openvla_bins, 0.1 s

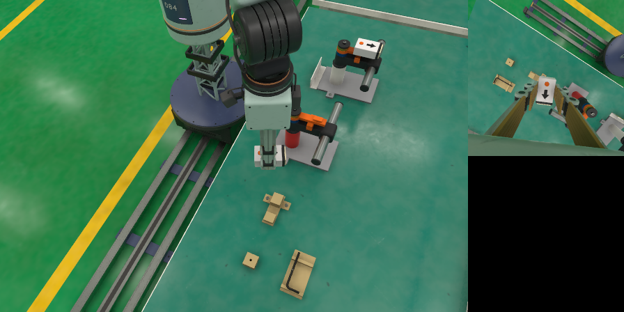R 79 -8 825, 8 54 84, 3 -84 54, 43. Camera 922, -9 -52 -85

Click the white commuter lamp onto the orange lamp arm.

141 115 134 129 133 136 50
